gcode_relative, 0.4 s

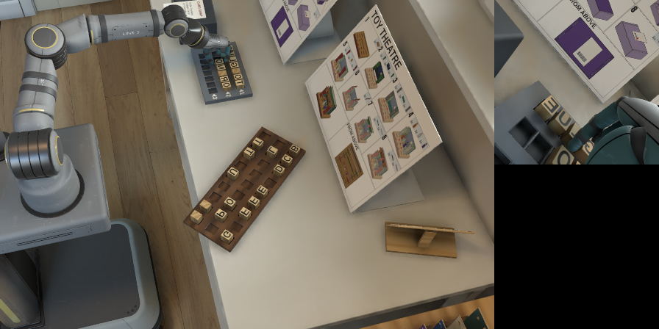R 542 311 34, 5 -1 -100, 100 2 5, 18, tips 14 18 104, 13 58 106, 6 38 53. Base. Camera 290 -796 1255, 16 52 -84, 97 -26 3

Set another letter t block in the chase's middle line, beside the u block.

G91 G1 X3.4 Y-38.2 Z18.5 A0.3 B0.7 C-7.0 S14.8
M100 (thumb) -1.3 2.5 -0.1
M100 (middle) -0.5 -1.2 7.7
